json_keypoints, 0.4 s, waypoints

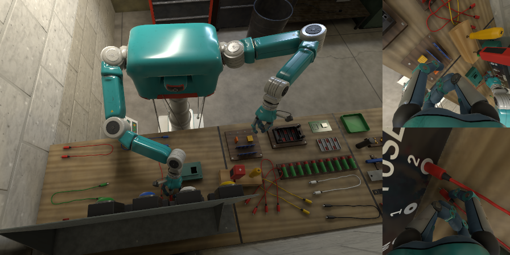R 611 -53 886, 57 -19 -80, -76 25 -61, 0, tips 0 22 80, 15 0 123, 0 -7 98, -15 0 123. L 385 361 1064, 44 -9 -89, 89 16 42, 0, tips 0 -22 80, 15 0 123, 0 8 98, -15 0 123. Base. Camera 715 26 1860, -42 4 -91, 7 100 1
{"right": {"points": [541.9, -29.9, 981.2, 618.5, -55.1, 891.7, 603.3, -50.1, 879.6], "thumb": [0.0, 22.3, 80.0], "index": [15.1, 0.0, 123.0], "middle": [0.0, -7.2, 98.1], "ring": [-14.9, 0.0, 123.1]}, "left": {"points": [331.9, 372.7, 1170.8, 393.5, 363.0, 1067.9, 375.7, 359.8, 1059.4], "thumb": [0.0, -22.0, 79.8], "index": [15.4, 0.0, 122.8], "middle": [0.0, 7.6, 97.9], "ring": [-15.4, 0.0, 122.8]}, "base": [0.0, 0.0, 0.000]}

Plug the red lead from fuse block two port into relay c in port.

{"right": {"points": [544.4, -30.7, 972.1, 621.1, -55.2, 882.5, 605.9, -50.4, 870.4], "thumb": [0.0, 23.6, 85.4], "index": [15.3, 0.0, 123.3], "middle": [0.0, -16.5, 86.8], "ring": [-15.0, 0.0, 123.0]}, "left": {"points": [331.8, 372.6, 1170.9, 393.5, 362.9, 1067.9, 375.6, 359.7, 1059.5], "thumb": [0.0, -23.4, 85.1], "index": [15.3, 0.0, 122.9], "middle": [0.0, 16.4, 87.2], "ring": [-15.3, 0.0, 122.9]}, "base": [-0.2, 0.0, 0.000]}
